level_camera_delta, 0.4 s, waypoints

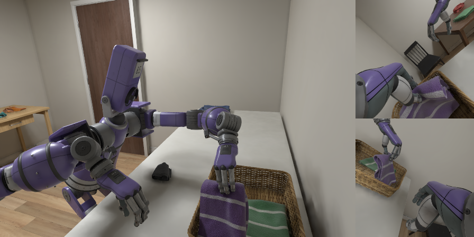R -140 425 492, 15 99 -9, 86 -17 -49, 47, tips 15 16 124, 21 77 125, 4 78 125, -12 78 121. L 127 418 580, 6 97 -23, 35 20 91, 8, tips 16 -28 126, 22 -52 126, 5 -51 128, -12 -49 120. Base. Camera 1393, -1 30 95, 100 5 0

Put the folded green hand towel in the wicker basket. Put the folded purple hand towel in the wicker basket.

R500500500500500500501t500499500i500501501m500500500r500500500 L538605601491501508492t505451476i497527486m500516491r500503499
